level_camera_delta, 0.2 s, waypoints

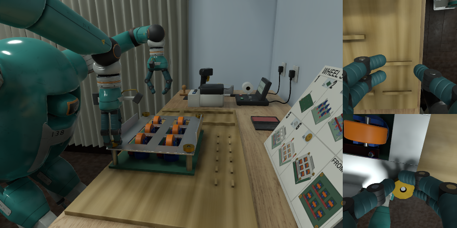R -162 238 567, -1 100 0, 0 0 -100, 12, tips 0 -15 143, 12 6 143, -12 22 147. L -61 178 957, 0 100 -1, -95 0 30, 34, tips 0 26 146, 12 -25 146, -12 -25 147. Base. Camera 1083, -1 29 96, 100 4 0

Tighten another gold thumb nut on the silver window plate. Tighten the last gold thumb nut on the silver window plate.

R493500499500500501506t500496501i500504500m500504500 L499499500500501500501t500500500i500500500m500499499 B500500500
